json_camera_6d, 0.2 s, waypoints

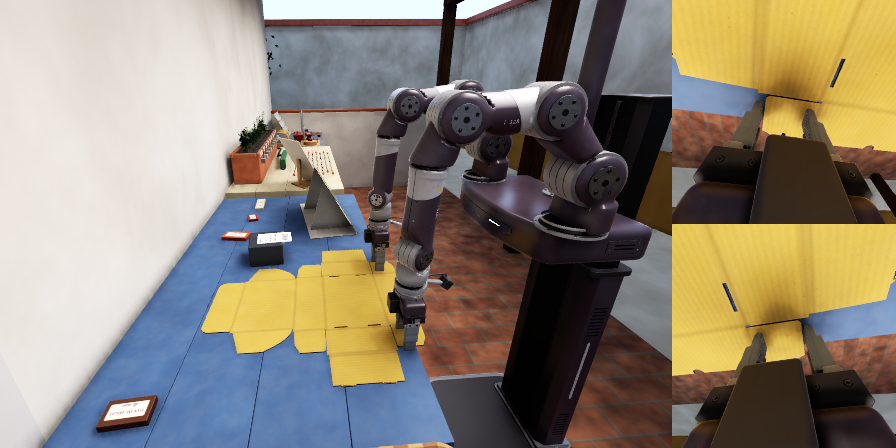R 138 127 1110, 1 94 34, -8 -33 94, 56. L 164 260 794, 1 90 44, -8 -43 90, 58. Base. Camera 1344, -1 -92 -39
{"right": {"position": [0.138, 0.127, 1.110], "rotation": [-0.997, 0.034, -0.069, -0.077, -0.335, 0.939], "gripper": 0.056}, "left": {"position": [0.164, 0.260, 0.794], "rotation": [-0.997, 0.044, -0.066, -0.079, -0.433, 0.898], "gripper": 0.058}, "base": [0.000, 0.000, 0.000]}

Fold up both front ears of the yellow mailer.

{"right": {"position": [0.135, 0.127, 1.103], "rotation": [-0.997, 0.031, -0.068, -0.074, -0.319, 0.945], "gripper": 0.056}, "left": {"position": [0.159, 0.255, 0.797], "rotation": [-0.997, 0.047, -0.065, -0.079, -0.451, 0.889], "gripper": 0.056}, "base": [0.000, 0.000, 0.000]}
